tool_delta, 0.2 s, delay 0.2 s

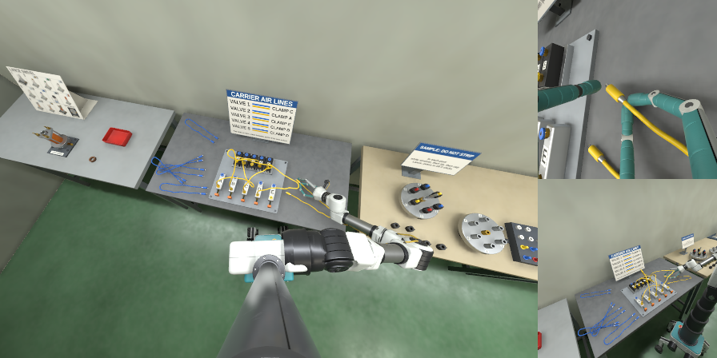R 204 1122 399, -52 62 59, 41 78 -47, 26, tips 0 -44 199, 6 4 199, -6 3 200. Base. Head -2 69. Camera 1141, -1 93 36, 100 1 0

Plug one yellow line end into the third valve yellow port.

R500500500500500500491t500513502i499500500m500500500
